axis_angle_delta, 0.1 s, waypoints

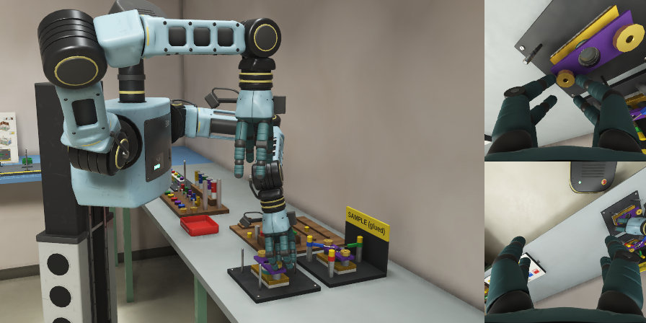R 389 -272 381, 0 0 -100, 0 100 0, 112, tips 19 -66 131, 19 66 131, -19 66 131, -19 -66 131. L 427 12 76, 20 -3 -98, 12 99 0, 27, tips 19 22 131, 19 -21 131, -19 -21 131, -19 21 131. Base. Camera 509 -1156 566, -16 97 -20, 99 16 1

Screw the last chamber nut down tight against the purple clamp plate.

right position: 0.0 0.0 0.0; rotation: -0.67 -0.74 -0.03 0.1
left position: -0.1 -0.1 0.0; rotation: -0.01 0.01 -1.00 0.4; gripper: 2.1; thumb: 0.0 -0.6 0.0; index: 0.0 0.4 0.0; middle: 0.0 0.4 0.0; ring: 0.0 -0.5 0.0
base: 0.0 0.0 0.0
